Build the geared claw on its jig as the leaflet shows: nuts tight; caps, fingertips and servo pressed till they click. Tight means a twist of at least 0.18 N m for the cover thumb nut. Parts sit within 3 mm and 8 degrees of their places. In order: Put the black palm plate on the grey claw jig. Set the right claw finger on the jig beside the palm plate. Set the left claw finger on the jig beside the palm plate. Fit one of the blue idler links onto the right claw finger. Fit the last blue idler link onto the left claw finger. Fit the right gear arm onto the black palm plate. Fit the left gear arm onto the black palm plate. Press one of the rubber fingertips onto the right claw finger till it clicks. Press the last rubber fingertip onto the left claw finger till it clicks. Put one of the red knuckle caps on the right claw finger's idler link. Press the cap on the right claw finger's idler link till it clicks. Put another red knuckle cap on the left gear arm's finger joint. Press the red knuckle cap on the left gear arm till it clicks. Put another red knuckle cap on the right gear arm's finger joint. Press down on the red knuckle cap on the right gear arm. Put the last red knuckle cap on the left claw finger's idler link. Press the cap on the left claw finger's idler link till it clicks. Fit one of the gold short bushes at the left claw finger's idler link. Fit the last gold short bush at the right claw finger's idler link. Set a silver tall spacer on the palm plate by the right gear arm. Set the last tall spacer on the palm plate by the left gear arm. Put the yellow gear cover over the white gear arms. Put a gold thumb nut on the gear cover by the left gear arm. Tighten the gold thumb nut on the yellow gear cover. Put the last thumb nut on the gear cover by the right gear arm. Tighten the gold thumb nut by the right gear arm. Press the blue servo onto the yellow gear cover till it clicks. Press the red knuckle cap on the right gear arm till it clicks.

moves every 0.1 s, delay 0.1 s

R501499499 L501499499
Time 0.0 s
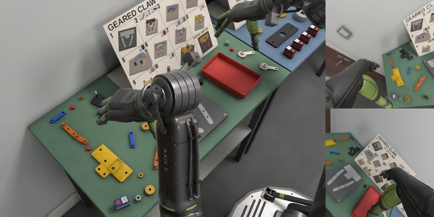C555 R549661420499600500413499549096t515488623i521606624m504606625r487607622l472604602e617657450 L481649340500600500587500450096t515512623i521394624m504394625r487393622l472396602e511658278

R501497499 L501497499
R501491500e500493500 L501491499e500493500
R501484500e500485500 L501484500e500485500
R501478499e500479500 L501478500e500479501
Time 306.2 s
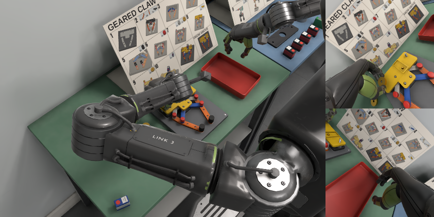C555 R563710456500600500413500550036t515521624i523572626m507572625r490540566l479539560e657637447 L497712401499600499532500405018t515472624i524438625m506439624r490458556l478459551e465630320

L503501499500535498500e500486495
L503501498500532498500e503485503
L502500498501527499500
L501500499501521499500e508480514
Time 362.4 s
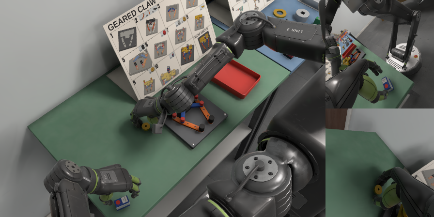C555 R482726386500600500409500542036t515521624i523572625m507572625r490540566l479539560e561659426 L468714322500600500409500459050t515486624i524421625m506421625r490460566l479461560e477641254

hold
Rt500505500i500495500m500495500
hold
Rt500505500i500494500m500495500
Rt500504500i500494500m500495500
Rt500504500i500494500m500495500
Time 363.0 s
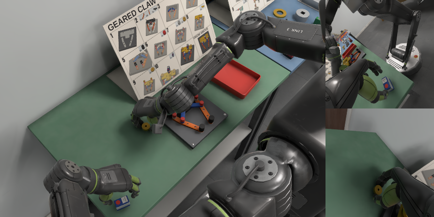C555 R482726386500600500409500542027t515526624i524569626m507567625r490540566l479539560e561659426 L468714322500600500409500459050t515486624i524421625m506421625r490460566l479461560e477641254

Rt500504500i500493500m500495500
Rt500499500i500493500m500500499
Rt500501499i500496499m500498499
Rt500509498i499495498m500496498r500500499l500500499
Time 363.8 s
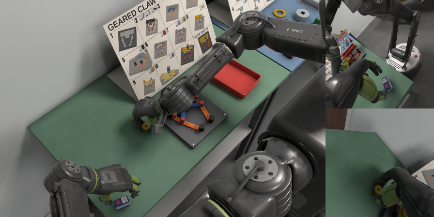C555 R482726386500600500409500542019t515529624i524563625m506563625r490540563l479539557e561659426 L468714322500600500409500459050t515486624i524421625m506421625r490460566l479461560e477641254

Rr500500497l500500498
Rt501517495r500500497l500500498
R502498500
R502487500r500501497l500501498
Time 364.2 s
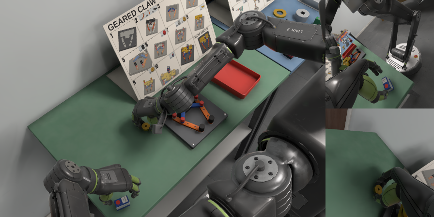C555 R482726386500600500409500542019t515529624i524563625m506563625r490540560l479539554e561659426 L468714322500600500409500459050t515486624i524421625m506421625r490460566l479461560e477641254

R502473501
R505461505
R510455509r499501499l500501499e506474515
R519462518e514475521
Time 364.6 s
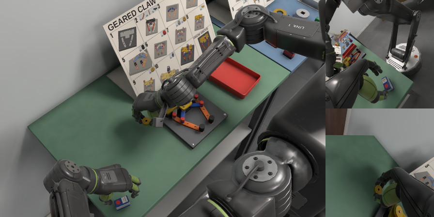C555 R484713388500600500409500542019t515529624i524563626m506563625r491541557l479540552e562651431 L468714322500600500409500459050t515486624i524421625m506421625r490460566l479461560e477640254

R528474527e525482527
R534487532500500500500r500501499l500501499e533489529
R537495535501500500500
R537499536
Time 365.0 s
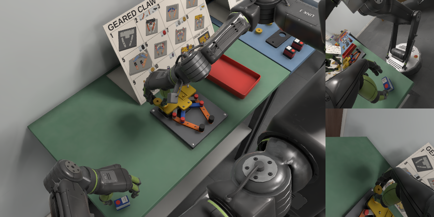C555 R496704400499600501409499542019t515529624i524563626m506563625r490542556l478542551e577645444 L468714322500600500409500459050t515486624i524421625m506421625r490460566l479461560e477641254

R537500535
R537501534e544495519
R534502532501500500500e543494516
R525507524
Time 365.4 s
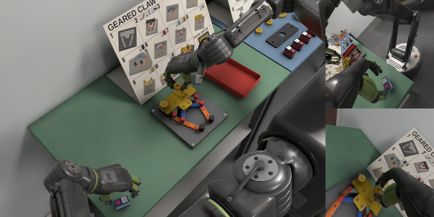C555 R512704416499600502409499542019t515529624i524563626m506563625r490542556l478542551e596644453 L468714322500600500409500459050t515486624i524421625m506421625r490460566l479461560e477640254

R517511515
R508507507
R503502502
hold
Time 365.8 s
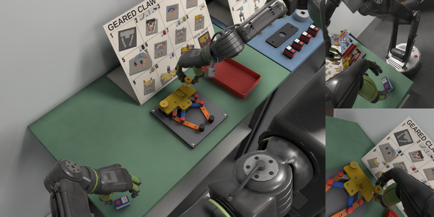C555 R517708421499600503409498542019t515529624i524563626m506563625r490542556l478542551e602645454 L468714322500600500409500459050t515486624i524421625m506421625r490460566l479461560e477641254

hold
R502501499
R502503499
R501504500
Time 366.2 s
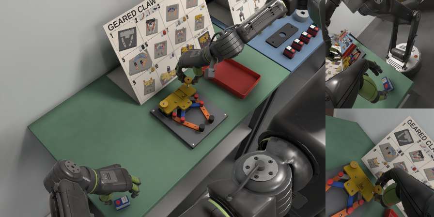C555 R518708421499600503409498542019t515529624i524563626m506563625r490542556l478542551e602645454 L468714322500600500409500459050t515486624i524421625m506421625r490460566l479461560e477641254

R501503500
R501502500
R501501500
R501502500
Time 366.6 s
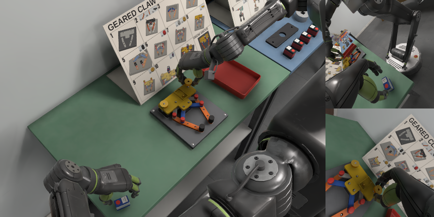C555 R518710421499600503409498542019t515529624i524563626m506563625r490542556l478542551e602647454 L468714322500600500409500459050t515486624i524421625m506421625r490460566l479461560e477641254

R501503500
hold
hold
R502499500
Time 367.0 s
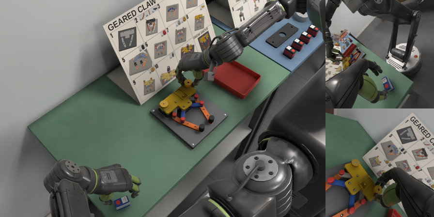C555 R518711421499600503409498542019t515529624i524563626m506563625r490542556l478542551e602647454 L468714322500600500409500459050t515486624i524421625m506421625r490460566l479461560e477641254

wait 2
R501499500
R501501500t500517495r500501500
R501504500500499499500
R501505500
R501502500501500500500
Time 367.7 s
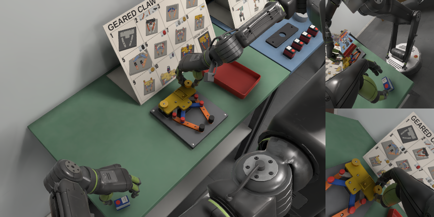C555 R518713421500600503409499541019t514529624i524563626m506564625r490543556l478542551e601648454 L468714322500600500409500459050t515486624i524421625m506421625r490460566l479461560e477641254

hold
hold
R501500501498510500500
R501501502497522501500e489508496
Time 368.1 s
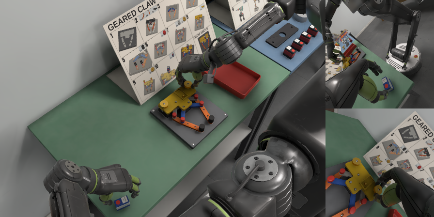C555 R518713421500600503410499543019t514529624i524563626m506564625r490543556l478542551e600649453 L468714322500600500409500459050t515486624i524421625m506421625r490460566l479461560e477641254

R502501502498530501500
R502502501500536500500e472512489
R501502501500539499500
R501501501500540499500
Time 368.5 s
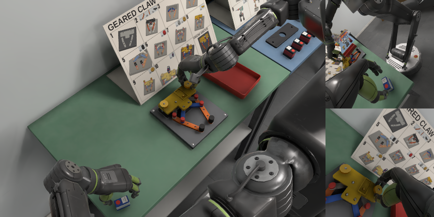C555 R517713421499600500434500575019t514529624i524563625m506563625r490543556l478542551e593653451 L468714322500600500409500459050t515486624i524421625m506421625r490460566l479461560e477641254

R502501501501541499500e468515481
R502501500501541499500e466502482
R502501500501540499500t504518495e466487484
R502501500501538500500e470481486
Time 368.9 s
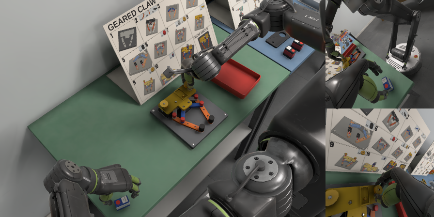C555 R517713421500600500497500600019t513529624i524562625m506563625r490543556l478542551e576655442 L468714322500600500409500459050t515486624i524421625m506421625r490460566l479461560e477641254

R502501500500533500500e476482488
R502501500500525500500e482486490
R502501500500514499500
hold
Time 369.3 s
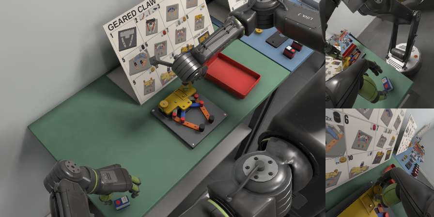C555 R518714421500600500537500593019t514529624i524562625m506563625r490543556l478542551e570649438 L468714322500600500409500459050t515486624i524421625m506421625r490460566l479461560e477640254

R502501500500501500500
hold
hold
R501500500t502514496i499493498m500494498e497494499
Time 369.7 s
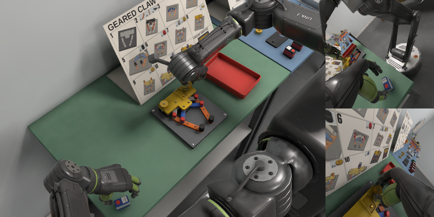C555 R518713421500600501542499591019t514529624i524562625m506563625r490543556l478542551e569649437 L468714322500600500409500459050t515486624i524421625m506421625r490460566l479461560e477640254

R501499500499498500500t501505499i500498499m500498499e497489500
R502497500499487500500t500499500i500501500m500501500e501483504
R502495501500474500500t500497500i500503500m500503500
R502495501500463500500t499495500i499505500m500505500
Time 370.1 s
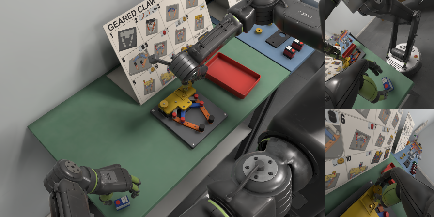C555 R518713421500600500534500594021t515527624i524563626m506564625r490543556l478542551e569645438 L468714322500600500409500459050t515486624i524421625m506421625r490460566l479461560e477641254

R502497501500456500500t499495500i500507500m500506500r500498503l501498502e521482516
R502499501499453500500t500496500i500505500r500498506l500499503
R501499500499453500500t501500500m501502500r500500505l501498506
R501499500499453501500r500500503l500499503
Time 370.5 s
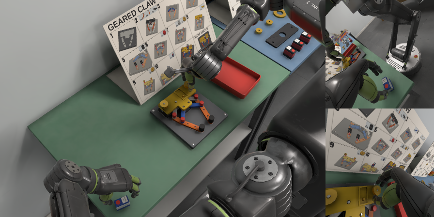C555 R518712422501600500471500596033t514522624i524570626m506570625r490541559l478541553e578637445 L468714322500600500409500459050t515486624i524421625m506421625r490460566l479461560e477641254

R501499500499453501500r500500502
R501499500499453501500t500501500r500500502l500500502
R500499501499455501500r500500502e530484509
R500499501499458500500r500500502
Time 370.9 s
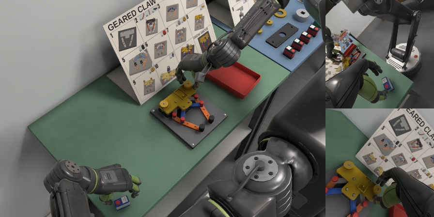C555 R518712422500600500415500553032t515523624i524571626m507570625r490541563l478540556e594633453 L468714322500600500409500459050t515486624i524421625m506421625r490460566l479461560e477641254

R500499500499462500500l500500502
R500499500499465501500r500499501e506484500
R501498501499468501500r500499501e496480496
R501498501499475501500r500499501e488473492
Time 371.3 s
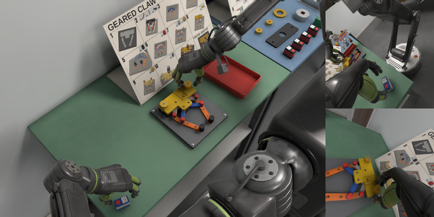C555 R518712421501600500401501489032t515523624i524571626m507570625r490541565l478539559e599622453 L468714322500600500409500459050t515486624i524421625m506421625r490460566l479461560e477640254

R499498501500482501500e485479491
R499498502500486500500e496496498
R500499501500486500500
R501500499500481500500e519541512
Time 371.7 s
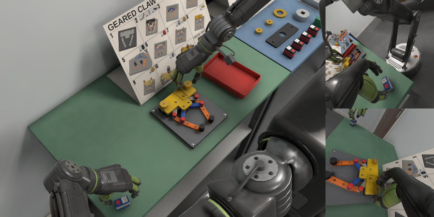C555 R517712422500600500407500463032t515523624i524571626m507570625r490540566l478540559e597621452 L468714322500600500409500459050t515486624i524421625m506421625r490460566l479461560e477641254

R502500499500474500500e518550510
R502499500499469500500
R501499499499464501500
R500499498500459501500
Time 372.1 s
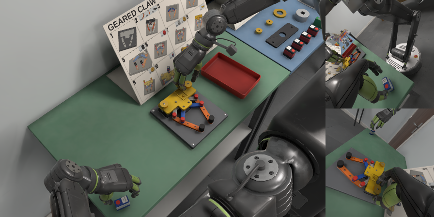C555 R517712422501600500425500434032t515523624i524571626m507570625r490540566l478540559e601636455 L468714322500600500409500459050t515486624i524421625m506421625r490460566l479461560e477641254

R500499499500455500500e470515490
R500499499500453500500
R501499499500453500500
R502499500500453500500e458503479
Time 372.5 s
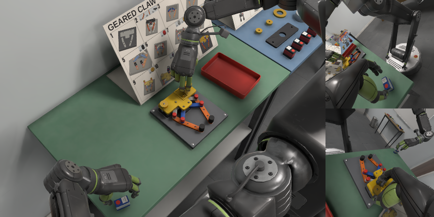C555 R517712421500600499490499400032t515523624i524571626m507570625r490540566l478540559e585646449 L468714322500600500409500459050t515486624i524421625m506421625r490460566l479461560e477641254

R502499501500452500500
R502500500501455500500
R502501500501462500500e469496479
R502499501501473500500
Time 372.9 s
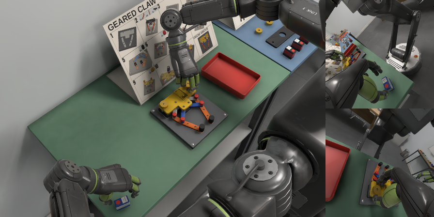C555 R517712421500600498556499417032t515523624i524571626m507570625r490540566l478540559e570645439 L468714322500600500409500459050t515486624i524421625m506421625r490460566l479461560e477640254

R501498501501487500500
hold
hold
hold
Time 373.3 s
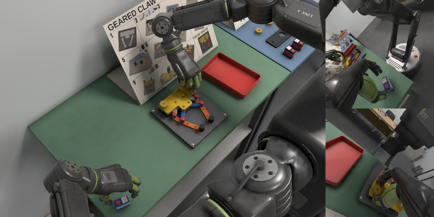C555 R517712421500600499570499428032t515523624i524571626m507570625r490540566l478540559e568644437 L468714322500600500409500459050t515486624i524421625m506421625r490460566l479461560e477640254

Rt500505500i500494500m500495500
hold
Rt500505500i500494500m500495500
Rt500505500i500494500m500495500
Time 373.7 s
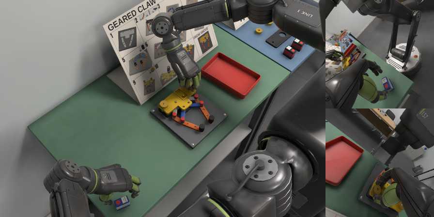C555 R517712421500600499569499428024t515527625i524566626m507566625r490540566l478540559e568644437 L468714322500600500409500459050t515486624i524421625m506421625r490460566l479461560e477640254

Rt500499500i500499500m500495500
Rt500501499i499497499m500499499
Rt501509497i499495498m500497498r500500499l501500499
Rt502518495i499491497m499494497r500500497l501500498
Rt502522494i498489497m499491497l501500497
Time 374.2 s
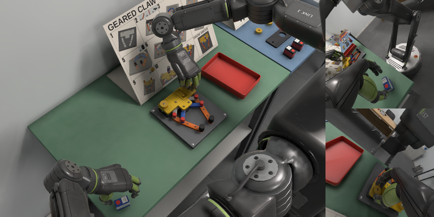C555 R517712421500600499569499428021t515528624i524564626m507563625r490540565l479540559e568644437 L468714322500600500409500459050t515486624i524421625m506421625r490460566l479461560e477640254

Rr500500497
Ri498489497r500500497l500500498
Rm500492496r500500497l500500498
R501500500501506500500t503519494r500500497l500501498e501497501
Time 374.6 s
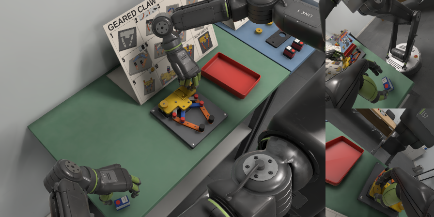C555 R517712421500600499569499428018t514530624i524564626m506563625r490540561l479540555e568644437 L468714322500600500409500459050t515486624i524421625m506421625r490460566l479461560e477640254

R501500500501519500500
R502500501500531500500i498488496r500501497l500501498
R502501501500540501500e530502521
R502501501500545501500
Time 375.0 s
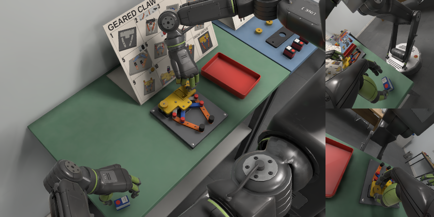C555 R517712421500600500541500409018t514530624i524564626m506563625r491540558l479541553e572644441 L468714322500600500409500459050t515486624i524421625m506421625r490460566l479461560e477640254

R502501501500548500500r499501499l500501498e540497522
R502502501500548500500
R502502501500547500500e540491516
R502501501500546501500t504520494r500501499
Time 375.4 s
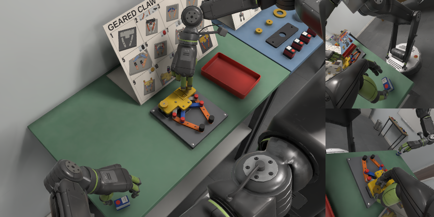C555 R517712422500600500463500407018t514530624i524563625m506562624r490541557l478542551e593641452 L468714322500600500409500459050t515486624i524421625m506421625r490460566l479461560e477641254

R503501501500544501500
R503502501500538500500e516475504
R502502501500532500500
R502502501501528500500
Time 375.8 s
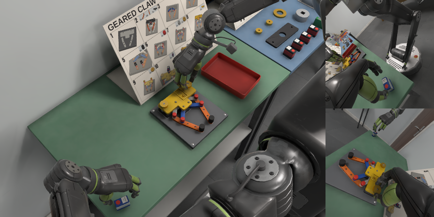C555 R517712422500600500417500444018t515529624i524564625m506562624r490542556l478542551e601631455 L468713322500600500409500459050t515486624i524421625m506421625r490460566l479461560e477640254

R503501501501523500500e485459491
R503501501501517500500e483464489
R503501500500515500500e490482493
R503502499500514499500
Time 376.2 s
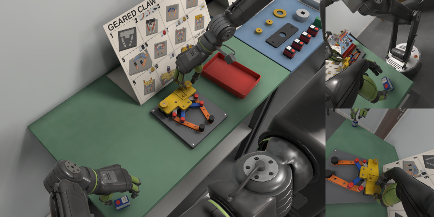C555 R517712422500600500406500467018t515529624i524564625m506562624r490542556l478542551e596619452 L468714322500600500409500459050t515486624i524421625m506421625r490460566l479461560e477641254

R503502499500519499500e519532511
R503502500501528500500
R503502501502534500500
R502501501502537500500e496527501
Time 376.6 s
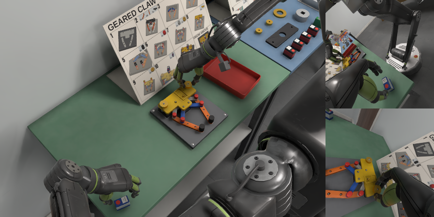C555 R518712422500600499400500502018t514530624i524564625m506563624r490542556l478542551e602628455 L468714322500600500409500459050t515486624i524421625m506421625r490460566l479461560e477641254

R502501500501540500500
R502502500501543500500m500493498r500501500e474518493
R501501500501546499500
R501501500501548499500e460516485
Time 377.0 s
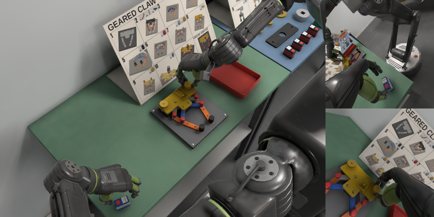C555 R518712421499600499420500560018t515530624i524564625m507562624r490543556l478542551e597638454 L468714322500600500409500459050t515486624i524421625m506421625r490460566l479461560e477641254

R501501500501548499500e459513482
R501501500501548499500e460510480
R501501500501548499500
R502501500501547499500e465508477
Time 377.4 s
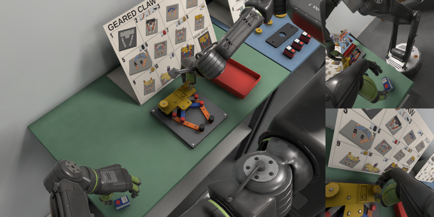C555 R518712421499600499489501599018t514529624i524563625m507562625r490543556l478542551e577645444 L468714322500600500409500459050t515486624i524421625m506421625r490460566l479461560e477641254

R502501500501543499500
R501501500501536499500e478504483
R501500500501523499500
R502500500501509499500
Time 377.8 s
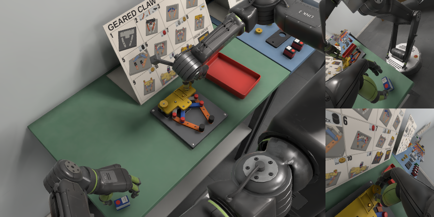C555 R518713421500600500540500592018t514529624i524563625m507562625r490543556l478542551e569646438 L468714322500600500409500459050t515486624i524421625m506421625r490460566l479461560e477640254

R502501500500502499500t505520493
hold
Rt504518494i498490497m499494498
Rt501509498i499495499m500497499
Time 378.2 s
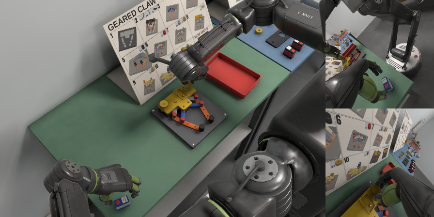C555 R518713421500600500542500591018t515529624i524563625m506562625r490543556l478542551e568647438 L468714322500600500409500459050t515486624i524421625m506421625r490460566l479461560e477641254

R501499501t499500500i500501500m500501500
R501499501500490500500t499498500i500503500m500503500
R501499501500477500500t500496500i500505500m500505500
R501499501500466500500t500495500i500506500m500507500r500498502l500499501e513484512
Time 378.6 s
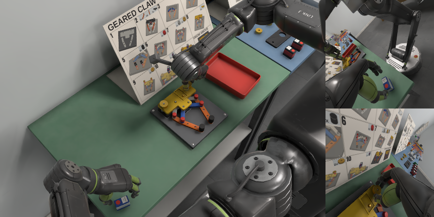C555 R518713421500600500526500597025t514526624i524567625m506565625r490543556l478542551e570645439 L468714322500600500409500459050t515486624i524421625m506421625r490460566l479461560e477641254

R501498501500458500500t501496500i500504500r500499504l500500503
R502498500500454500500t501498500r500497505l500499504
R502499500499452500500r500499506l501498506e530484518
R501499501499452500500t500501500
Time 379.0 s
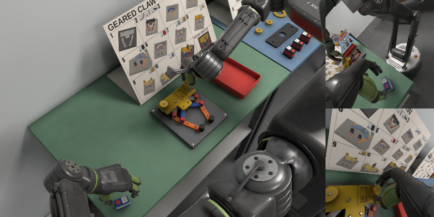C555 R518712421500600500468500595033t515523624i524570626m506570625r490540561l478541555e577639445 L468714322500600500409500459050t515486624i524421625m506421625r490460566l479461560e477640254

R501499501500453500500r500501503e535485516
R501500500499454500500r500500502l500500502e535485514
R501499499499454501500r500500502
R501498500499457501500e524483506
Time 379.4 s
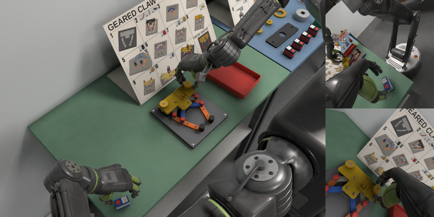C555 R518712421501600500413501550032t515523624i524571625m506571625r490540565l479539559e592633452 L468714322500600500409500459050t515486624i524421625m506421625r490460566l479461560e477641254

R501500501499460500500
R500498501499465500500e507482500
R500498501499470501500e503485499
R501499501499474501500e493482495
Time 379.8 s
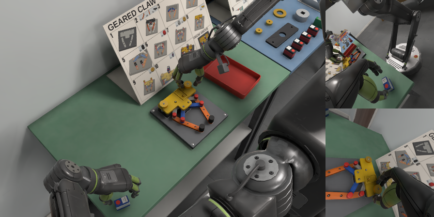C555 R518712421501600501400501494032t515523624i524571626m506571625r490540566l478539559e599625454 L468714322500600500409500459050t515486624i524421625m506421625r490460566l479461560e477640254

R501499501499480500500e486480492
R499498501500485501500e489486494
R500499501500486501500e500504501
R501499500500484500500
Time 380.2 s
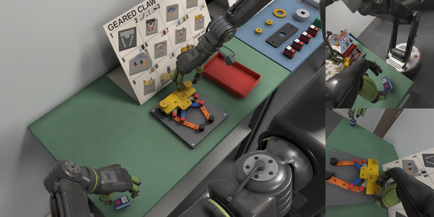C555 R517712422500600500407500463032t515524624i524571626m506571625r490540566l478539559e596619452 L468714322500600500409500459050t515486624i524421625m506421625r490460566l479461560e477640254

R501499499500478500500e518547511
R502499500500473500500
R502499500500467500500
R500499499499462501500
